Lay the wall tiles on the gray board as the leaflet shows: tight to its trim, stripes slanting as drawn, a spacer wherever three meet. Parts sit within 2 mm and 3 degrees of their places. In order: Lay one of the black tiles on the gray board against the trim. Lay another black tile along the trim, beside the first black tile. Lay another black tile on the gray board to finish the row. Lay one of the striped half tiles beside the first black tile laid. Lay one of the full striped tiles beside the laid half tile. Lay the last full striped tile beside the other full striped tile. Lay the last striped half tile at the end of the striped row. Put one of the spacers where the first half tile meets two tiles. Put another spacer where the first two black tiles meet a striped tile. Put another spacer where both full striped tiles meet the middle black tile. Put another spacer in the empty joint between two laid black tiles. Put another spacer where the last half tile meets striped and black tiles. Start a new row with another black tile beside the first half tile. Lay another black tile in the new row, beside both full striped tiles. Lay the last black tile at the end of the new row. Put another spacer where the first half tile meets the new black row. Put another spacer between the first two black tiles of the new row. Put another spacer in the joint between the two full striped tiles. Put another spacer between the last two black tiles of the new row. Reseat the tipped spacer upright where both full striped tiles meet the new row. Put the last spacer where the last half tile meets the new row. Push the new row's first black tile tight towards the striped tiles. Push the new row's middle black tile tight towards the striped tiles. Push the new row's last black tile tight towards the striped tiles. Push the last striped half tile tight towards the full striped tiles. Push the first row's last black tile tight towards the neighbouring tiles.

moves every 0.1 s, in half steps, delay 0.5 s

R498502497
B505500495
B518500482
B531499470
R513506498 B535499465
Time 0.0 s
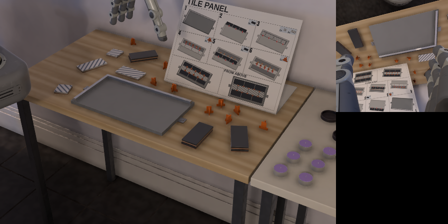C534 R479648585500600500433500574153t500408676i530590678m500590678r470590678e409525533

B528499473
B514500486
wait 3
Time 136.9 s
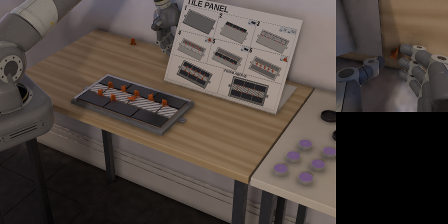C534 R508714677530595499421526556025t500475676i530523678m500523678r470523678e447610597

R500500500t500501500i500499500m500499500r500499500
R497494502t500503498i500499499m500499499r500499499
R493486505t500506498i500499499m500497499r500499499
R490476507t500506498i500498499
R489472505m500495499r500498500
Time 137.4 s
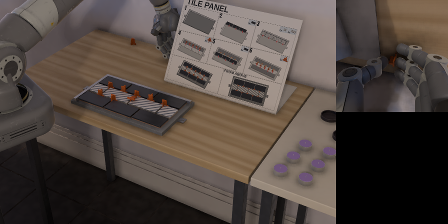C534 R508718676530595498421526556014t500480676i530517678m500517678r470517678e447611597

R491476504i500498500m500494498
R491482504m500493498
R490490503r500499499
R482496498m500493497r500499499
R464500491
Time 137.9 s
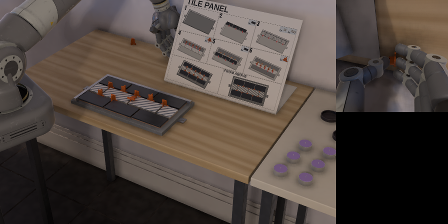C534 R507715677530595499421526556010t500484674i530514677m500517678r470514677e446609597

R447500488
R440498489i500499500
R439500487498500501500m500493498
R441500486
R443500489
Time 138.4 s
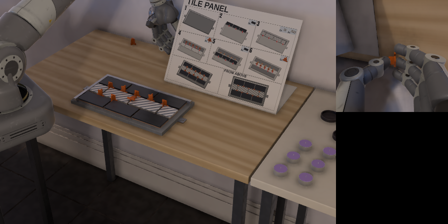C534 R503711678530595499421526556009t500485674i530513677m500517678r470512676e444606596

R459500490
R475498493
R489490495500502500500
R496480491500506503500
R499464471501518504500
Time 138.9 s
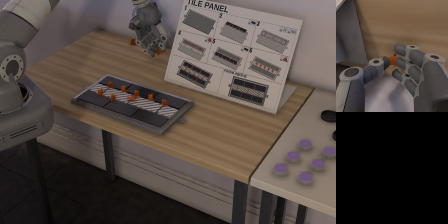C534 R487711674530595498421526555009t500485674i530512677m500516678r470512676e438595595

R498454442503532505500
R494464409505546507500
R491482384504556509500
R491494374507562510500
R490498369509564509500
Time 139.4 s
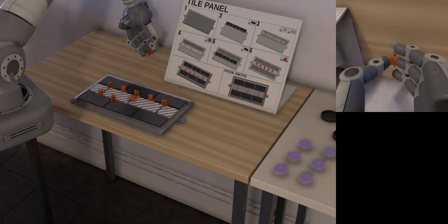C534 R481709672530595498422526557009t500485674i530512677m500516678r470512676e434591593

R488500366509562509500m500492497
R488500366509562506500
R489500368509562506500
R488502366511562505500
R490510369510562503500
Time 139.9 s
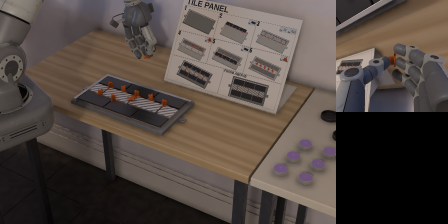C534 R479701646521597492454517587009t500485674i530512677m500516678r470512676e433575579

R489520375508560501500
R491532401507550500500
R493538429504538499500
R497530461502522499500
R500518486500508500500
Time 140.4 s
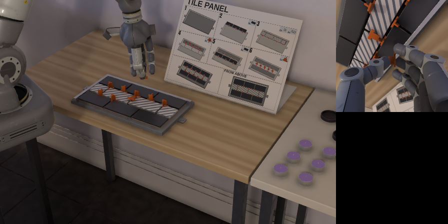C534 R476701609511599493511506599009t500485674i530512677m500516678r470512676e429560559

R498508497500502500500
R500502500
hold
hold
R501502502502502499500
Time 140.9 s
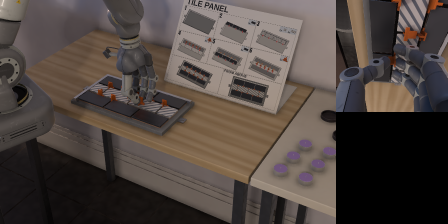C534 R475709585509600496551499586009t500484674i530512677m500516678r470512676e428557552

R501506502503502498500
R500514500503502498500
R502518499
R502512499
hold
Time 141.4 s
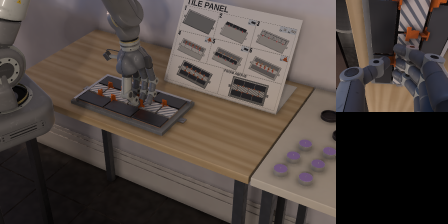C534 R475710584509600496552499585009t500484674i530512677m500516678r470512676e429558553

R499500498
hold
Rt500502500m500493497
R500500500t500501500m500498499
R500502500t500499500i500501500m500501500r500501500
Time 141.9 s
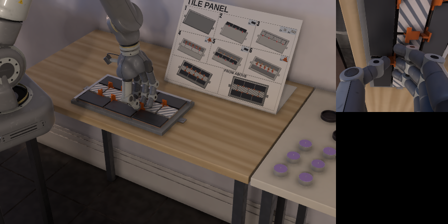C534 R475714585510599497553497585009t500484674i530512677m500516678r470512676e430559554

Rt500498499i500503500m500502500r500503500
R500500500t500497500i500504500m500503500r500504500
R500498500t500496500i500505500m500504500r500505500
R500496500t500495501i500507501m500504500r500506501
R500490500t500495501i500507501r500506501
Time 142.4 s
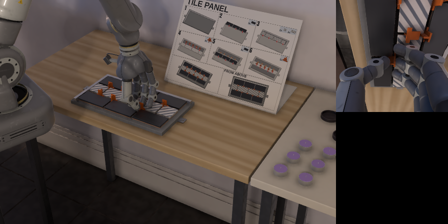C534 R475714584510599497553497585010t500484675i530512677m500517678r470512676e430559554

R500480500t500496501
R500462500r500503501
R500448500500498500500
R498454501500494500500
R498472504501484502500t500499500
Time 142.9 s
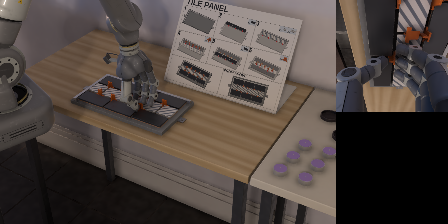C534 R475713584510599497553497585020t500479675i530518677m500522678r470518677e430559554

R495488511501464504500
R492498516499444506500
R490500520499430506500
R487500524499422506500
R489500525499420506500
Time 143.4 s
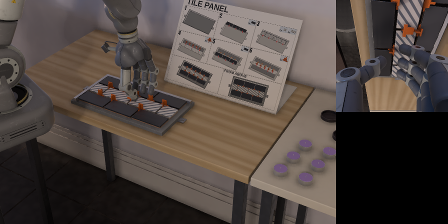C534 R475703585510599498550496587023t500476676i530522678m500522678r470522678e424554548

R487500526498420504500
R486500525498420504500
R486500525498420504500
R489500523495428503500
R491500519497436502500
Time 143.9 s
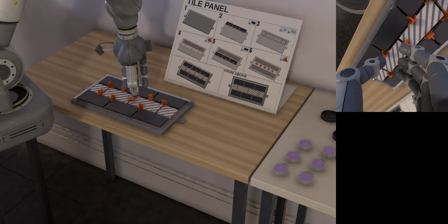C534 R472702590505600502490499600024t500476676i530522678m500522678r470522678e427554544

R492500513498456501500
R496500505498478501500
hold
R500500500500498500500
hold
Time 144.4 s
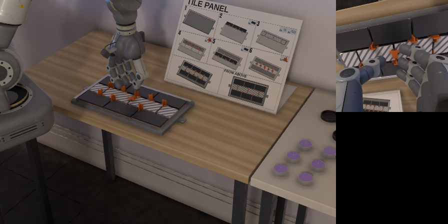C534 R468702597501600501426500567024t500476676i530522678m500522678r470522678e432556544

R500500500
Rt500499500i500501501m500501500r500501501
Rt500490504i500514504m500510503r500514504
Rt500468507i500547505m500532506r500547505
Rt500447504i500576493m500553503r500577493
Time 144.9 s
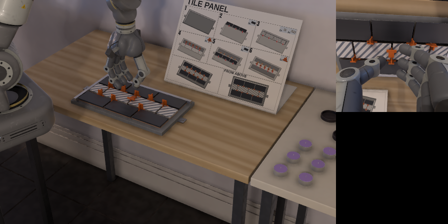C534 R467702598500600500416500554024t500476676i530522678m500522678r470522678e434557544

Rt500443497i500581477m500553497r500581477
Ri500556475m500537493r500556475
Rt500478494
Rt500491496i500511492r500511491
Rm500503499
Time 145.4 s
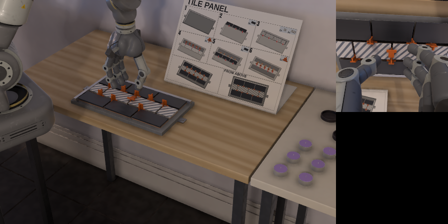C534 R467702598500600500416500554063t500458682i530552684m500543684r470552684e434557544

Rt500502499i500502498m500496500
Rt500510499m500488500
Rt500511499m500488500
Rt500510499m500489499
Rt500508499m500489499
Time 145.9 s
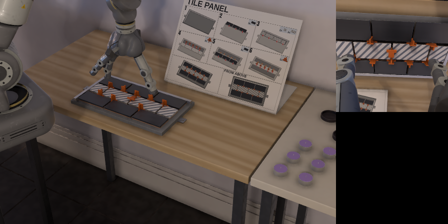C534 R467702598500600500416500554153t500409677i530623658m500589678r470623659e434557544

Rt500507500m500488500
Rt500507500m500487500
Rt500507500m500487501
Rt500507500m500488500
Rt500508500m500488500
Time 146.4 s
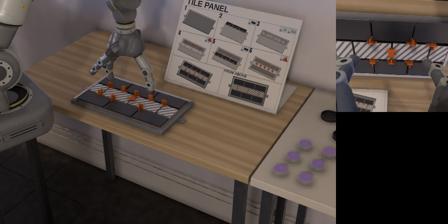C534 R467702598500600500416500554130t500421676i530624657m500574678r470621661e434557544

Rt500509500m500488500
Rt500510500m500488500
Rt500510500m500488500
Rt500510500m500488500
Rt500510500m500488500
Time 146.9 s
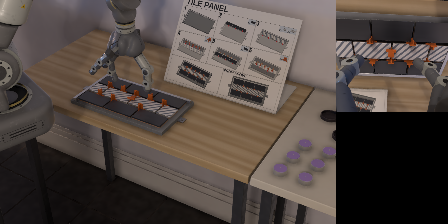C534 R467702598500600500416500554101t500431676i530624657m500555678r470621661e434557544

Rt500509500m500488500
Rt500511500m500488500
Rt500512500m500488500
Rt500512500m500494500
Rt500513500m500494500
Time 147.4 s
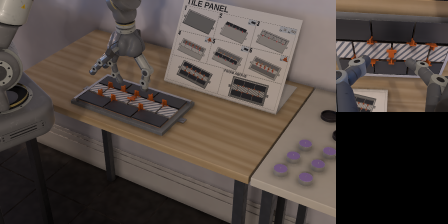C534 R467702598500600500416500554069t500445676i530624657m500537678r470621661e434557544

Rt500513500m500496500
Rt500513500
Rt500514500
Rt500503499m500496499r500504497
Rt500504498i500496504m500492497r500501499
